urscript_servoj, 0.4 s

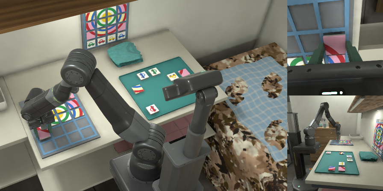R joints -50 45 90 0 44 50, 423 334 41, 0 0 -100, 0 100 0, 50. Torso joints 419. Base. Camera -678 526 1473, 57 -37 -74, -47 -88 7
servoj([-0.8746, 0.7918, 1.5731, 0.0041, 0.7766, 0.8753])
rq_move(140)
set_torso([0.419])
set_base([0.000, 0.000, 0.0000])

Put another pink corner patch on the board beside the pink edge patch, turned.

servoj([-0.8756, 0.8145, 1.5790, 0.0041, 0.7483, 0.8761])
rq_move(147)
set_base([0.000, 0.000, -0.0001])
